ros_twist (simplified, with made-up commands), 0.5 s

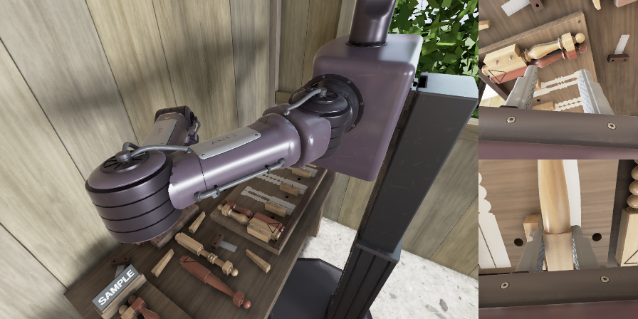R 269 -277 897, 0 1 -100, 0 -100 -1, 29. L 380 205 1033, 0 -28 -96, 91 -40 12, 47. Base. Camera -32 596 1546, 48 -65 -59, -83 -56 -6

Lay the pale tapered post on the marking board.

right_twist: {linear: {x: -0.002, y: -0.007, z: -0.026}, angular: {x: -0.01, y: 0.00, z: 0.00}}
right_gripper: {position: 0.000}
left_twist: {linear: {x: 0.063, y: 0.134, z: -0.005}, angular: {x: 0.36, y: -0.28, z: -1.52}}
left_gripper: {position: 0.047}
cmd_vel: {linear: {x: 0.000, y: 0.000}, angular: {z: 0.000}}
